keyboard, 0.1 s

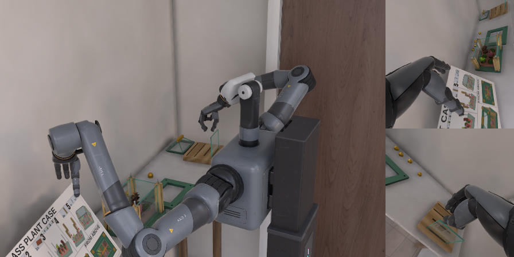R 53 844 1982, -4 100 0, -97 -4 24, 16, tips 17 30 124, 25 63 125, 6 63 124, -13 40 66. L -374 682 1210, 0 100 1, 37 1 -93, 96, tips 17 13 122, 29 -106 123, 6 -107 125, -18 -107 121. Camera 1015, -1 39 92, 100 3 0

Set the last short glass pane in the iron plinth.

R> d7 f4 w10 e2
